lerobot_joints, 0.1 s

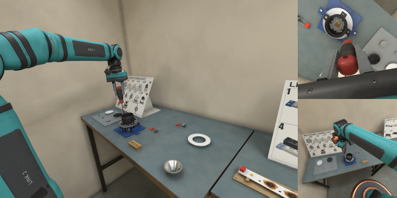R joints -35 -10 103 0 87 -18, 461 282 224, 0 -1 -100, -81 59 0, 31. Camera 176 -485 399, 51 81 -28, 83 -55 -11
{"j1.pos": -35.4, "j2.pos": -10.2, "j3.pos": 103.3, "j4.pos": -0.4, "j5.pos": 87.1, "j6.pos": -18.3, "grip.pos": 28}

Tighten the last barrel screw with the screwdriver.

{"j1.pos": -35.4, "j2.pos": -10.1, "j3.pos": 103.8, "j4.pos": 0.4, "j5.pos": 86.8, "j6.pos": 19.2, "grip.pos": 20}
